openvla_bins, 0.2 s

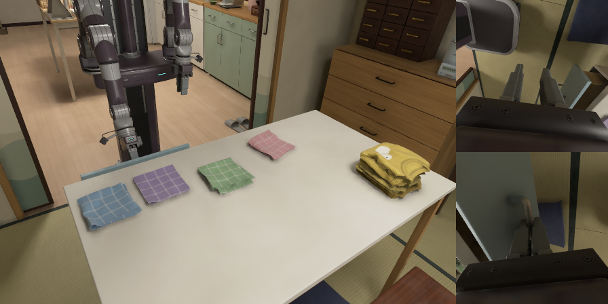R -355 59 1203, 28 96 4, -47 10 88, 10. L -202 -270 1361, -10 86 50, 54 46 -70, 31. Base. Camera 1420, 4 -83 -56

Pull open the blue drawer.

120 121 138 128 128 128 15 128 128 128 128 128 128 83 128 128 128
